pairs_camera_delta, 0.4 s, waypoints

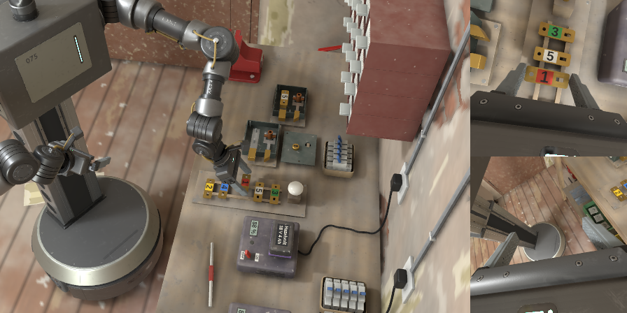R -405 -11 1473, 23 -15 96, 91 38 -16, 110. L 32 79 1696, 55 59 60, -15 77 -62, 75. Base. Camera 1431, 1 -62 -78

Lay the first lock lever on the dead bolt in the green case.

R: position x=+0 y=-1 z=+0 rotation rx=-0.1 ry=+0.0 rz=+0.0 | L: position x=+28 y=-134 z=+94 rotation rx=+0.1 ry=-0.1 rz=-0.1 grip=-10 | base forward=+0 left=+0 turn_left=+0.0
